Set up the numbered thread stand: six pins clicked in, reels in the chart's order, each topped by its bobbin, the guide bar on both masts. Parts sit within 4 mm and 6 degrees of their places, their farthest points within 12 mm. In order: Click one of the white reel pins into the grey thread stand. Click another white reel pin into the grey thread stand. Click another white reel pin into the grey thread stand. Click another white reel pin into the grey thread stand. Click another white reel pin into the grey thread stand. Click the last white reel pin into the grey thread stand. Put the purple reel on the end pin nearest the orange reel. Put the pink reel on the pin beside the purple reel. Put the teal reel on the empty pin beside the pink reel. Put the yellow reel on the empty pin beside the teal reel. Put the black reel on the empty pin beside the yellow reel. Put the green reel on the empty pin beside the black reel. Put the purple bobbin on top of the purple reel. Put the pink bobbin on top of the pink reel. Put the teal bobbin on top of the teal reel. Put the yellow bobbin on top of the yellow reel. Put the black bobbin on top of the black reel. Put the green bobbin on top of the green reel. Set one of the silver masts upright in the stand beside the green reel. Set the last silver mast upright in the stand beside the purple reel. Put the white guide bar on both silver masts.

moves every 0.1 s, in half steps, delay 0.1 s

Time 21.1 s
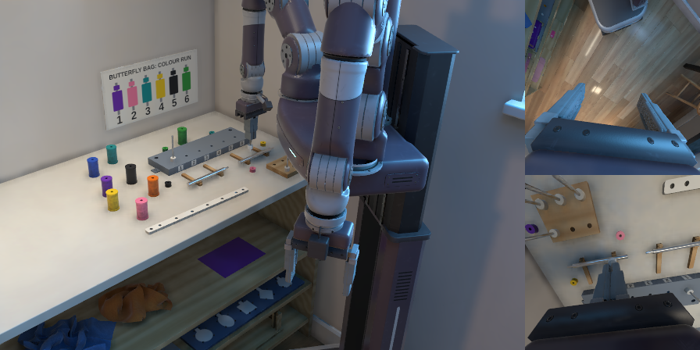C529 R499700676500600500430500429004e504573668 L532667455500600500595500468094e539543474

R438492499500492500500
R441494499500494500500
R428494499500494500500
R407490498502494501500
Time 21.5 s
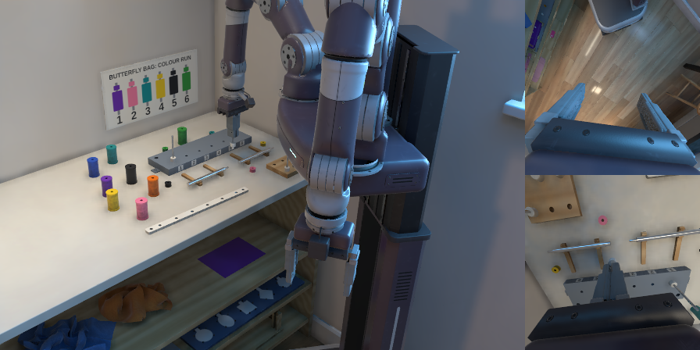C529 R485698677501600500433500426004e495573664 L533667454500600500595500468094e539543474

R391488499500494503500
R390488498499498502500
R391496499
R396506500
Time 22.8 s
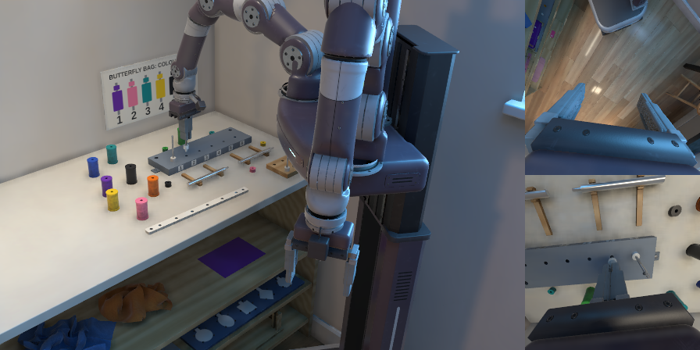C529 R449702677500600500436500423004e476585654 L532667454500600500595500468094e539543474

hold
R502496501
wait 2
R501500498
R503510500
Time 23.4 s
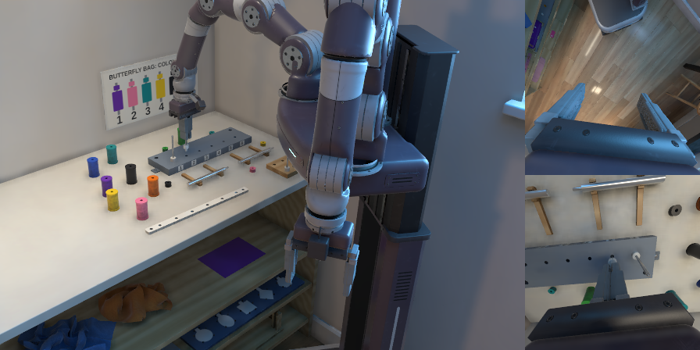C529 R449702677500600500436500423004e476584654 L532667454500600500595500468094e539543474

R503520500
R503522500
R501520498
R501522498
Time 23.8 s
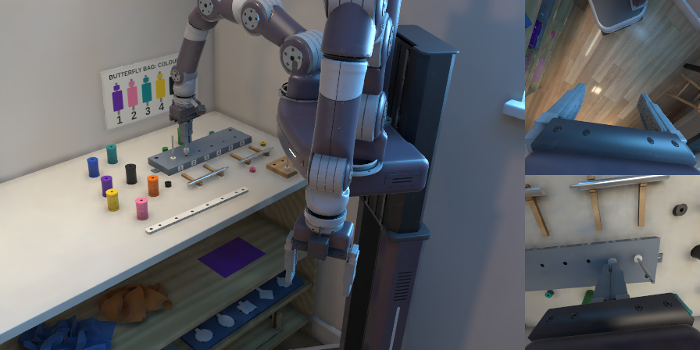C529 R449706677500600500436500423004e475588655 L532667454500600500595500468094e539543474

R503522500
R501526498
R501530498
R501530498
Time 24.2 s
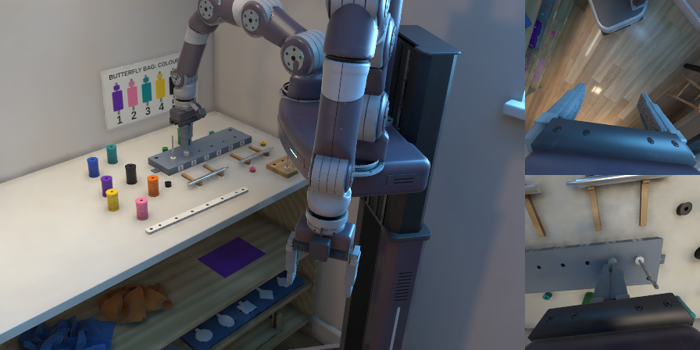C529 R449708677500600501436500423004e475591655 L533667454500600500595500468094e539543474

hold
R503514500
R503508500
R501502498
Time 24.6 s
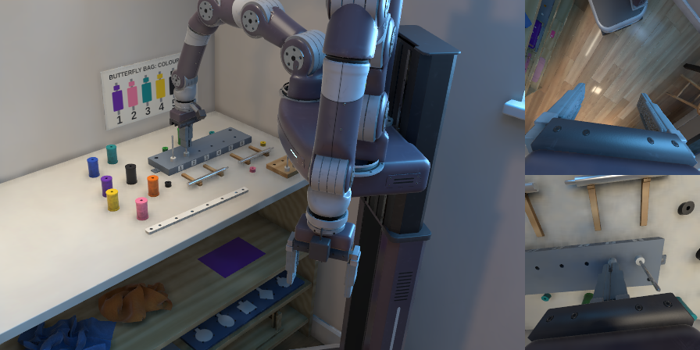C529 R449709677500600501436500423004e475591655 L533667454500600500595500468094e539543474

R501496498
hold
hold
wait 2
R502496497500500500514
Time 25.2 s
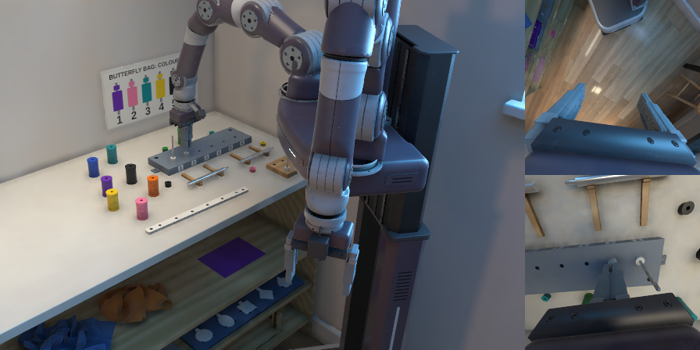C529 R449709677500600500436500423004e475591655 L532667454500600500595500468094e539543474

hold
hold
hold
hold
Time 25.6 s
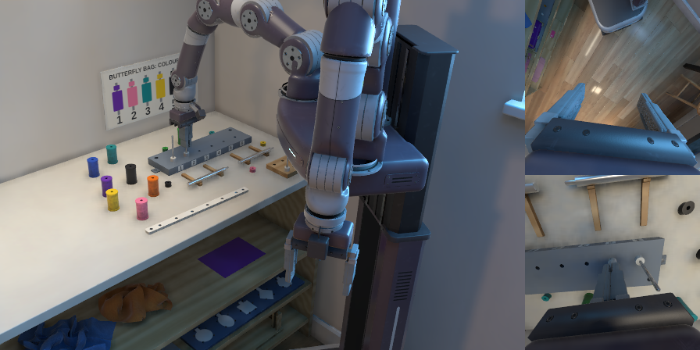C529 R449709677500600501436501423004e475591655 L532667454500600500595500468094e539543474

R503496500
R503494500
R502484501
R500466500
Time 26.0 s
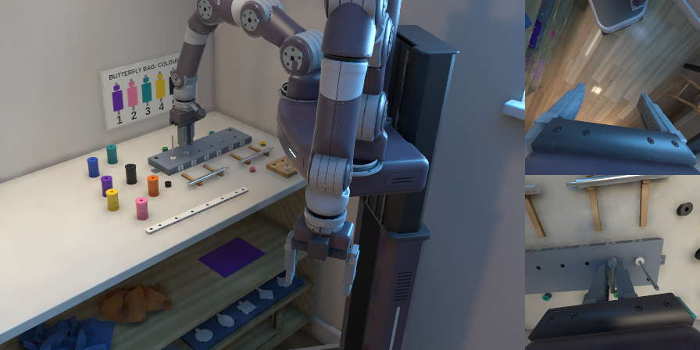C529 R449708677500600500436500423018e475590655 L532667454500600500595500468094e539543474

R503436500
R511414498498502499506
R540420502498508499500
R572440506500514500500
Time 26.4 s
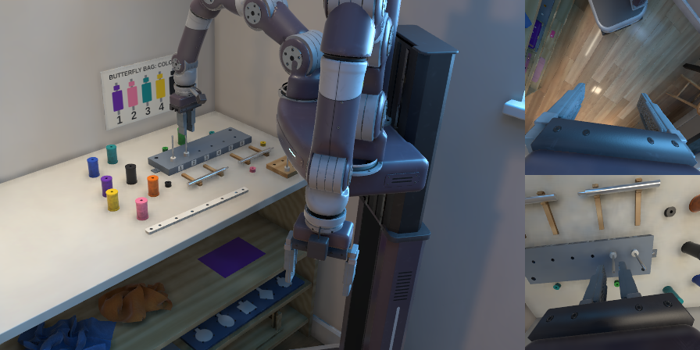C529 R450694677500600500435500424024e477580653 L532667454500600500595500468094e539543474

R596464508500518500500
R606482508498522499500
R610490506498526499500
R610492509500526497500
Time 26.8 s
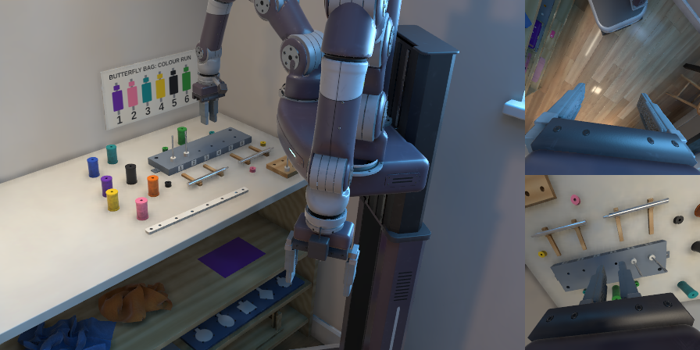C529 R470688679499600500425499434024e488568656 L533667454500600500595500468094e539543474

R610492509501528498500
R611492507501530498500
R611492507500534497500
R611492507500536497500
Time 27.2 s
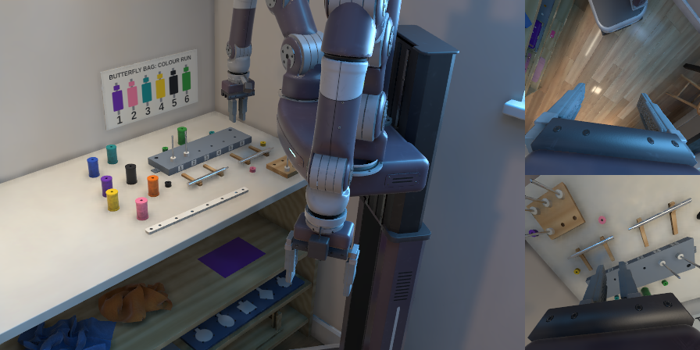C529 R493686680500600500413500452024e502563661 L533667454500600500595500468094e539543474

R608492508501536498500
R608494508500536500500
R607494507498536499500
R604496507500536497500
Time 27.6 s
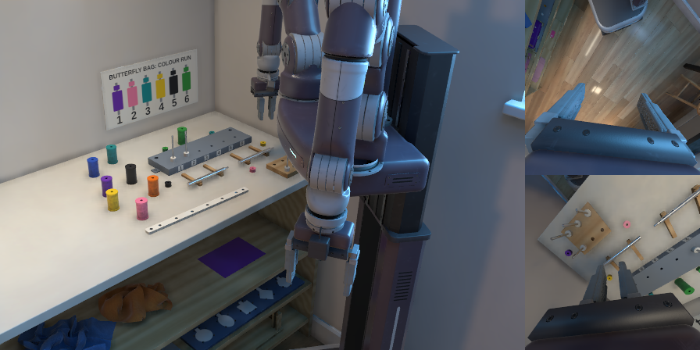C529 R515685682499600500403499476024e517560664 L533667454500600500595500468094e539543474

R595512505500536497500
R584528504501532498500
R552536504501520498500
R522534501
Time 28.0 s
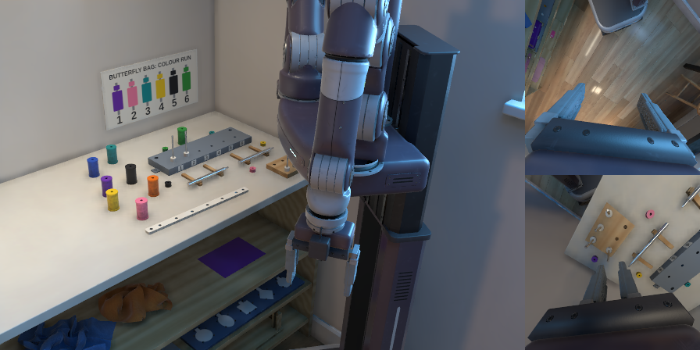C529 R534688683500600500400500500024e532562668 L533667454500600500595500468094e539543474

R506522499
hold
hold
R500498500
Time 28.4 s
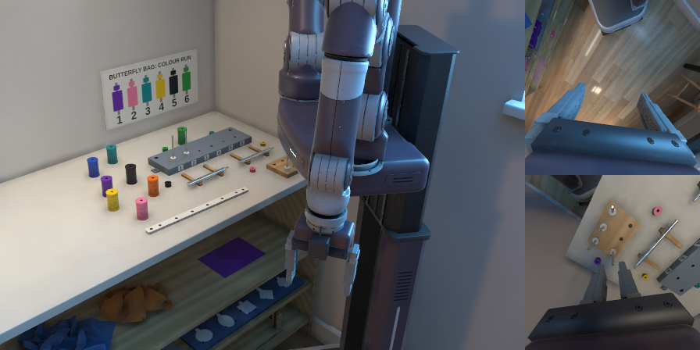C529 R535692683500600500400500501024e534566670 L533667454500600500595500468094e539543474

R500500500
R500510500
R499524502
R499544502
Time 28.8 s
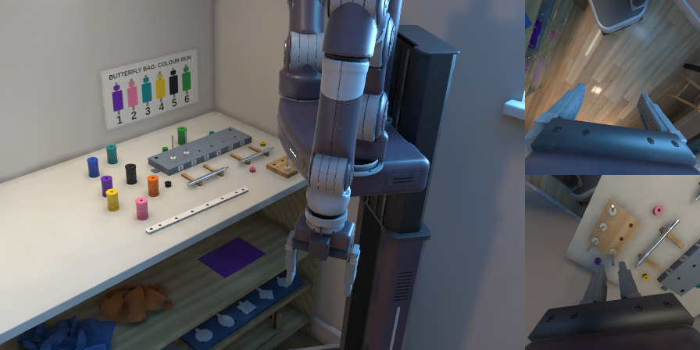C529 R535694684500600500400500501024e534567671 L533667454500600500595500468094e539543474

R498560499
R498564499e499562514 Le498500499
R500554500e499556502 Le497500498
R501538498
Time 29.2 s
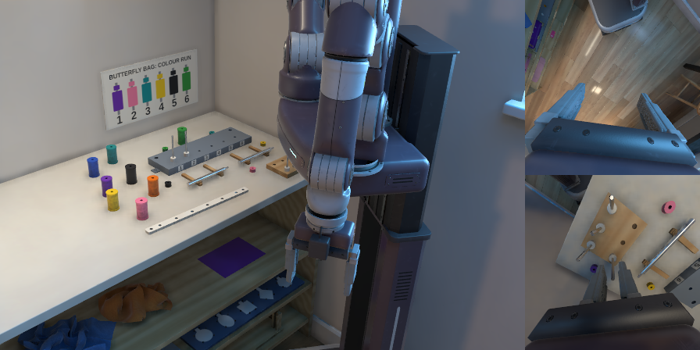C529 R535706684500600500400500501024e534578675 L533667454500600500595500468094e539543474

R500522497
R498510499
hold
hold
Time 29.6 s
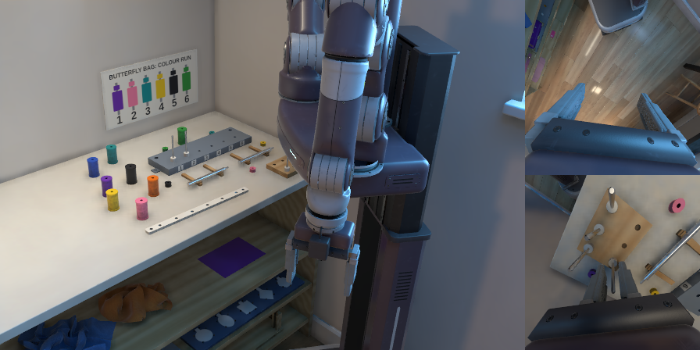C529 R535711684500600500400500501024e534584675 L533667454500600500595500468094e539543474

R500498500500500500476
hold
hold
hold
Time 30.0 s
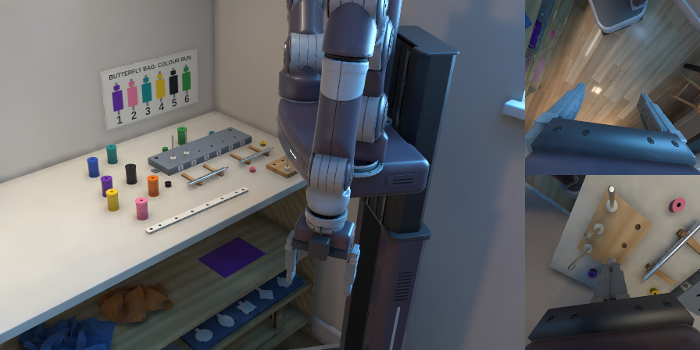C529 R535711684500600500400500501004e534584675 L533667454500600500595500468094e539543474

R500496497
R498484499
R496470499
R470458500500490500500e474460501 Le500498500
R440456501498478499500e448458504 Le502500501
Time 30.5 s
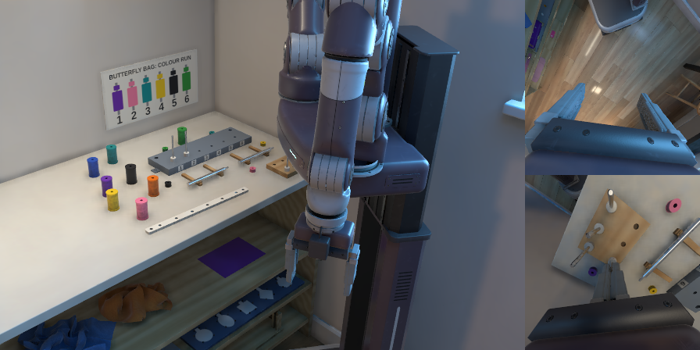C529 R534708684500600500400500501004e534581674 L533667454500600500595500468094e539543474

R414468502498470499500e428470499 Le503500502
R398482500500464500500e418486494
R391488499500462500500e416492490 Le501498498
R391490499499464502500
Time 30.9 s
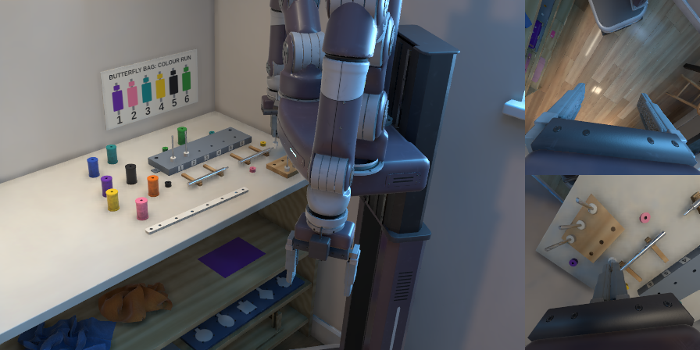C529 R518700685501600500402501481004e520574673 L533667454500600500595500468094e539543474

R390490501499466502500
R390490501500466503500
R390488501500468503500
R390488501499470502500
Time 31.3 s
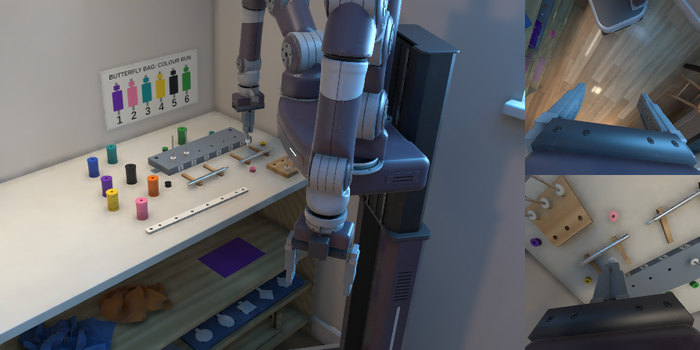C529 R495698686501600500410501457004e503574669 L533667454500600500595500468094e539543474

R389490503499474502500
R389492503500474503500
R394500502502476501500
R406512503500480500500
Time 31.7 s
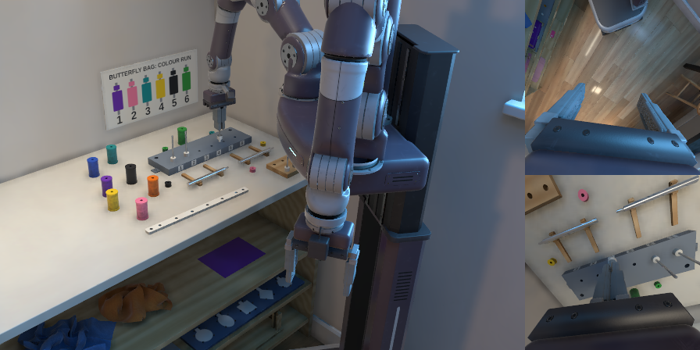C529 R472696686501600500421500439004e490576663 L532667454500600500595500468094e539543474

R439524502499488502500
R473530500
R494520501500498503500
hold
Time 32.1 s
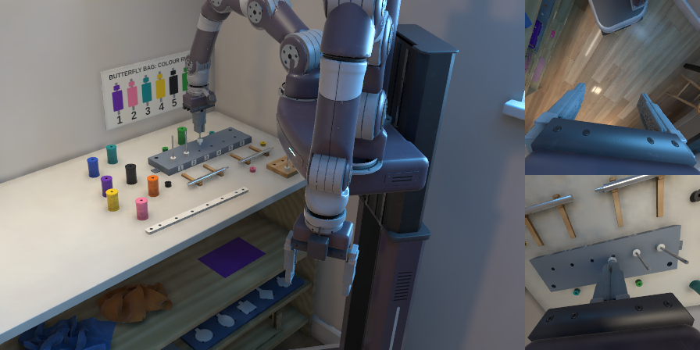C529 R458701687501600500427500432004e483584661 L532667454500600500595500468094e539543474

R503498500
hold
hold
hold
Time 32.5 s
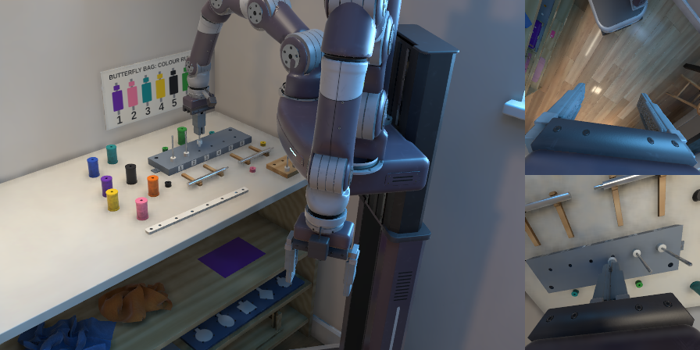C529 R458702687500600500427500432004e482585661 L532667454500600500595500468094e539543474

R500510500
R498520499
R498522499
R500522500
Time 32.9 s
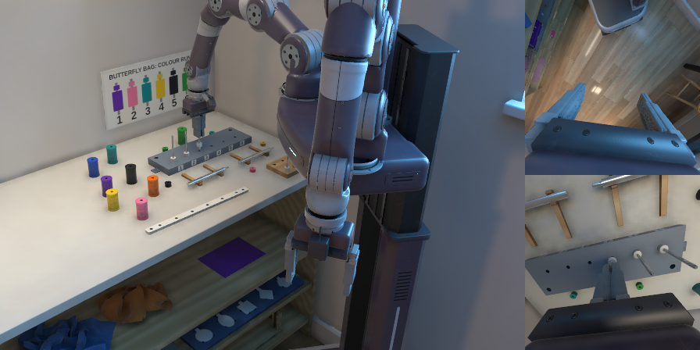C529 R458705687500600500427500432004e482587661 L532667454500600500595500468094e539543474

R502522501
R503522500
R501524498
R501530498
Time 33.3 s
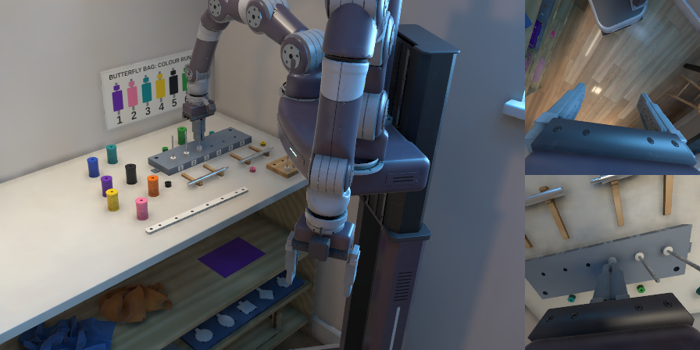C529 R458708687500600500427500432004e481590662 L533667454500600500595500468094e539543474

R501528498
hold
R501516498
R501510498
R501504498
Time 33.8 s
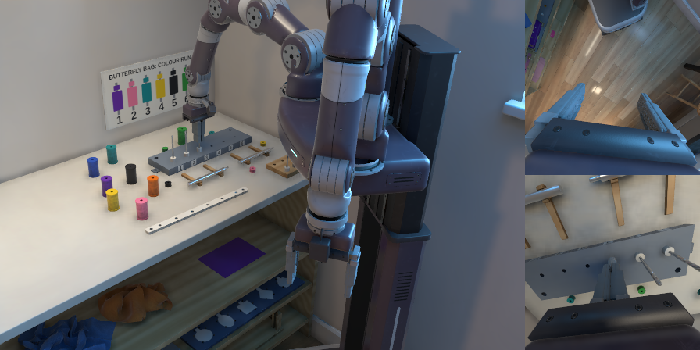C529 R458709687500600501427500432004e481592662 L533667454500600500595500468094e539543474

R501498498
hold
hold
hold
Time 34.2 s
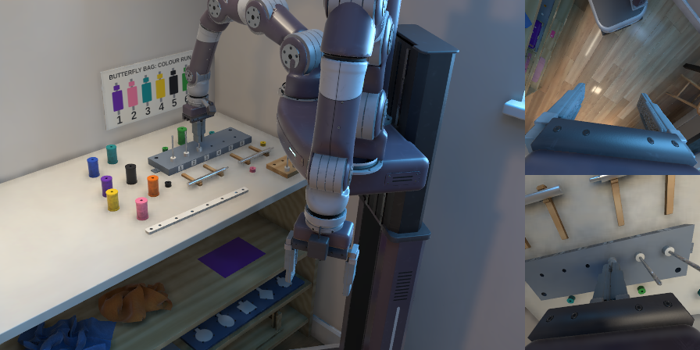C529 R458709687500600500427500432004e481591662 L532667454500600500595500468094e539543474

hold
hold
R502498497
hold
hold
R502498497500500500514
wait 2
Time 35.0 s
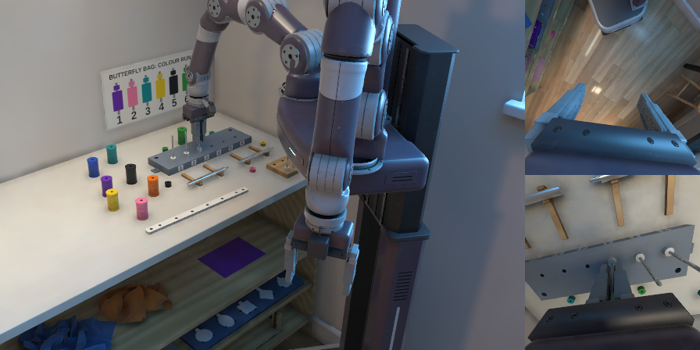C529 R458709687500600500427500432018e481591662 L532667454500600500595500468094e539543474

hold
R500490500
R500474500
R503450500
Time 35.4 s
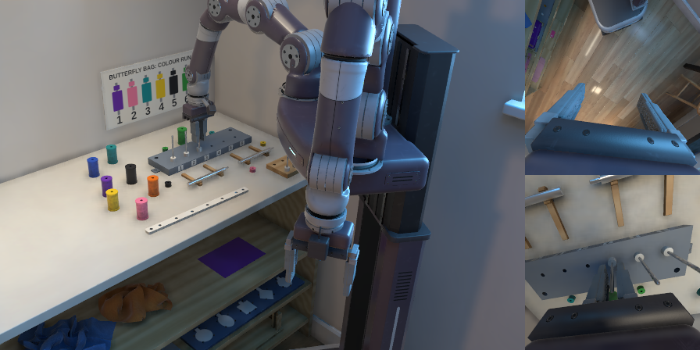C529 R458708687500600500427500432018e481590662 L532667454500600500595500468094e539543474

R505422496
R524416491498498499506
R555430479498494499500
R581454470500490500500
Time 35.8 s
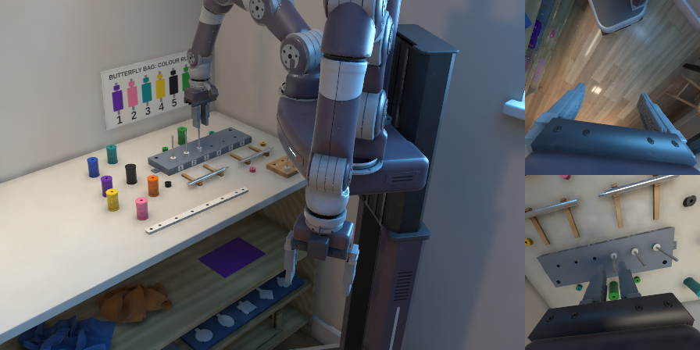C529 R461693686500600500428500431024e484578659 L532667454500600500595500468094e539543474

R595472465500484500500
R602484463498482499500
R603490461500484497500
R604492460500488497500
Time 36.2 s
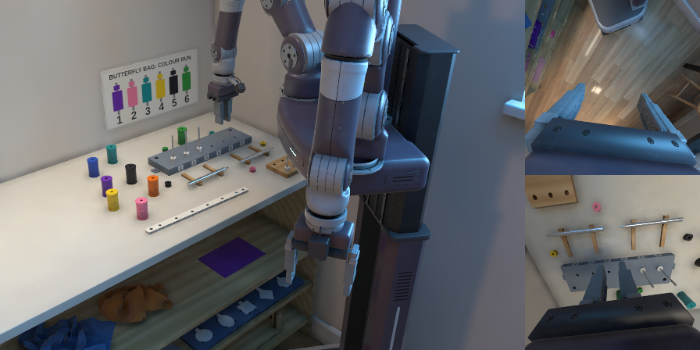C529 R481687678499600500436500423024e494566658 L533667454500600500595500468094e539543474

R604492460498490499500
R606492461498494499500
R604492463
R603494461501496498500
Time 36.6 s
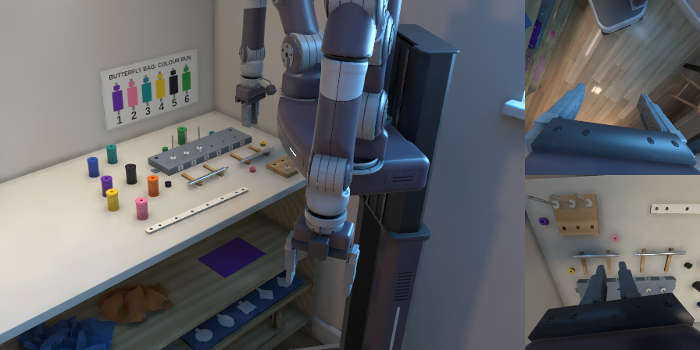C529 R503686670500600500440500420024e506560659 L533667454500600500595500468094e539543474

R604496460500490500500e573492512 Le502500501
R597506462498496499500
R588520468500514497500
R565530476500522497500
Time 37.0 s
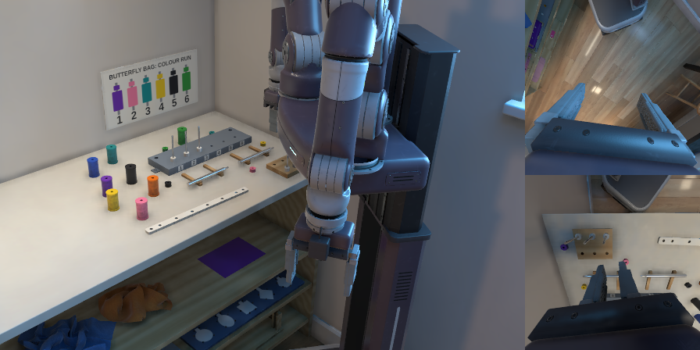C529 R523686662499600500442499419024e522558662 L533667454500600500595500468094e539543474

R536534484500516497500
R515528493
hold
hold
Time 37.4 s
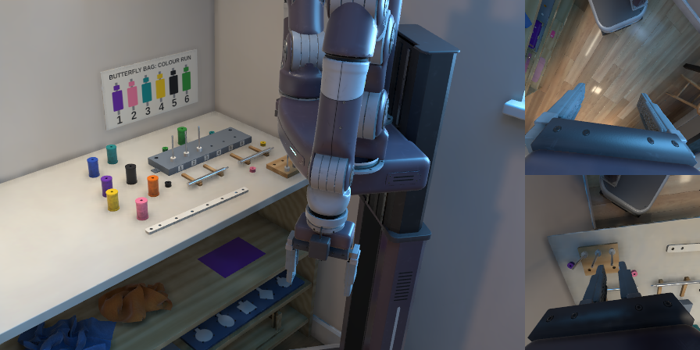C529 R530692660500600500434500425024e530565666 L533667454500600500595500468094e539543474

hold
R501510498
R501524498
R500544500
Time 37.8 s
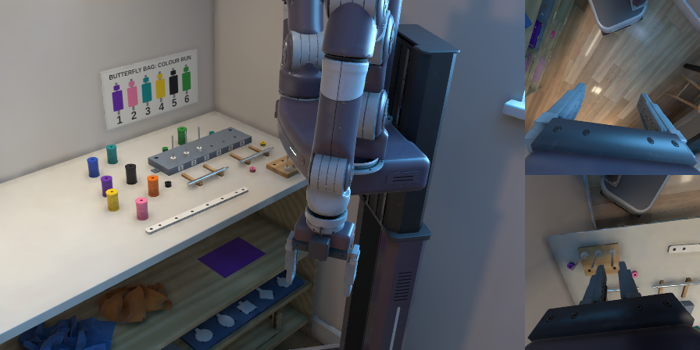C529 R530694659500600500434500425024e529566667 L533667454500600500595500468094e539543474

R499560502
R500562500
R500554500
R500536500
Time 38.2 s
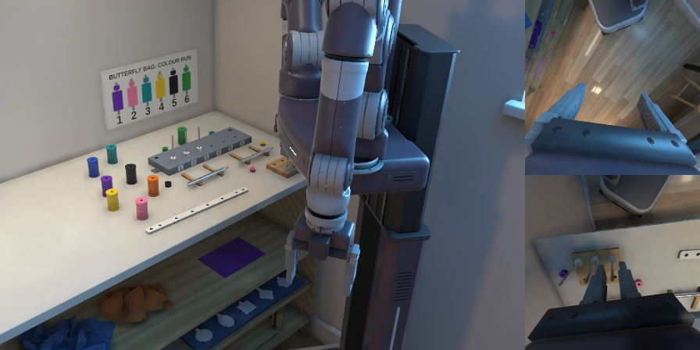C529 R530706660500600499434500425024e529578672 L533667454500600500595500468094e539543474

R500522497
R500510497
hold
hold
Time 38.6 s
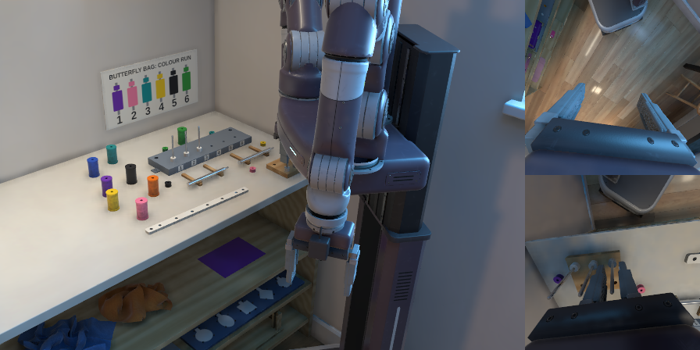C529 R530710659500600500434500425024e529585674 L533667454500600500595500468094e539543474

R500498500500502500476
hold
hold
hold
R498496499
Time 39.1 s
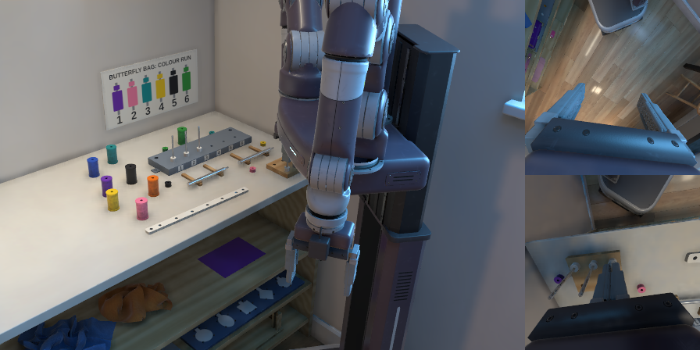C529 R530710660500600500434500425004e529585674 L533667454500600500595500468094e539543474

R498486499
R496472502502498501500
R479460512500488500500
R454456526500482500500
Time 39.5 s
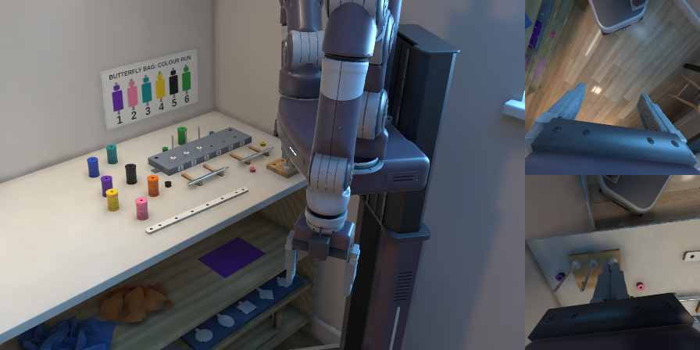C529 R530707660500600500434500425004e529582673 L533667454500600500595500468094e539543474

R430466538500488500500
R416478547499498502500
R408484554
R407488556
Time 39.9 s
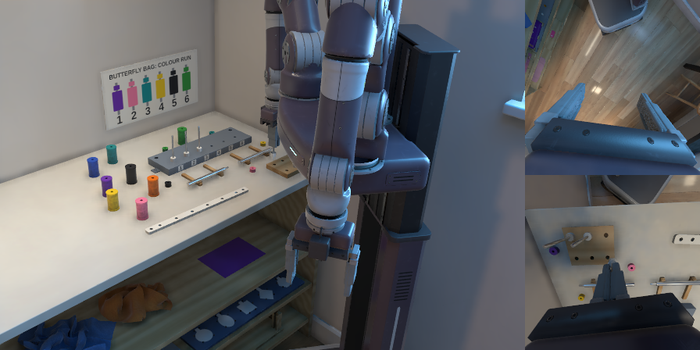C529 R517700667501600500440500420004e516573669 L533667454500600500595500468094e539543474

R408488554
R411488554502502501500
R409488552502506501500
R409490552500510500500
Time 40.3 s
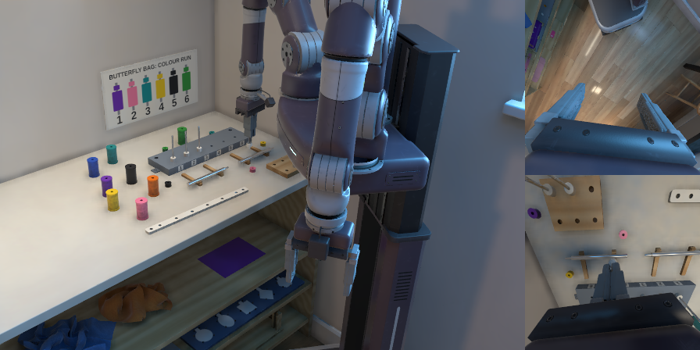C529 R498698679500600500440500420004e504572666 L533667454500600500595500468094e539543474

R409490552500514500500
R412492552500516503500
R417502548500512503500
R428514541502506501500
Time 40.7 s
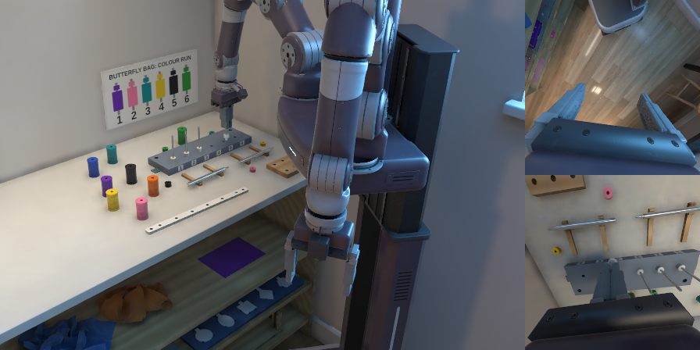C529 R478696690501600500433500426004e494576665 L532667454500600500595500468094e539543474

R457524525
R485528511
R498518503
hold
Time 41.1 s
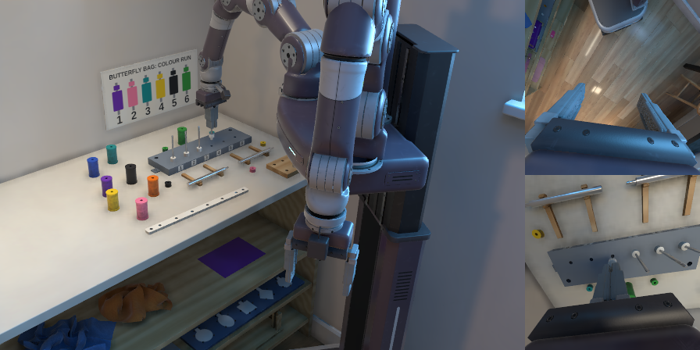C529 R468701696501600500431501428004e489585666 L532667454500600500595500468094e539543474

hold
hold
R501510498
R501522498
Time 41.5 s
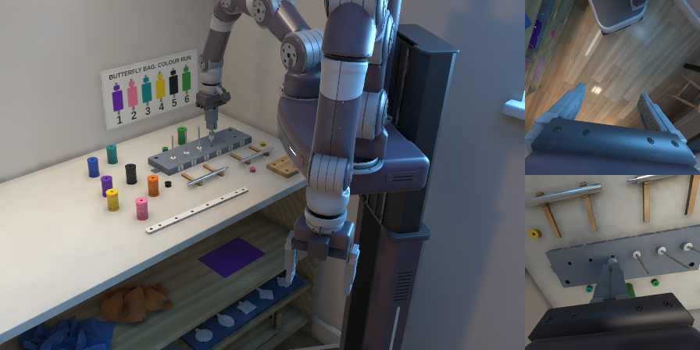C529 R468702696500600500431501428004e489585666 L533667454500600500595500468094e539543474

R501526498
R503522500
R503520500
R501522498
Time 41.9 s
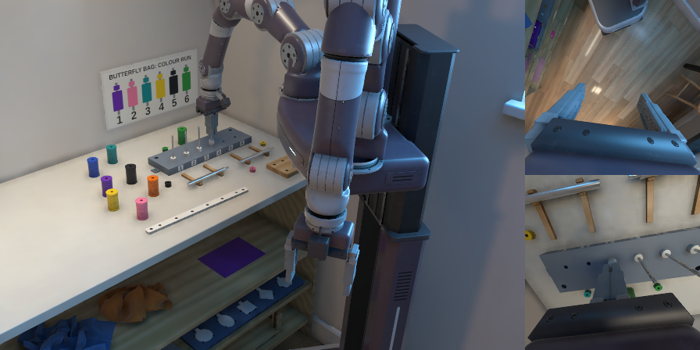C529 R468707696501600500431501428004e489590667 L532667454500600500595500468094e539543474

R501526498
R501528498
R501524498
hold
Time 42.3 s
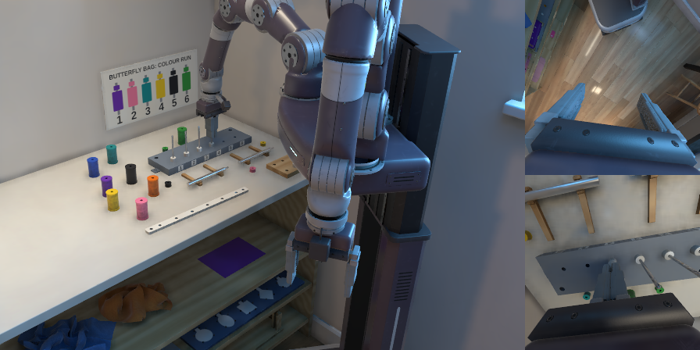C529 R468709696500600501431501428004e488592668 L533667454500600500595500468094e539543474

R501518498
R503512500
R501506498
R501500498
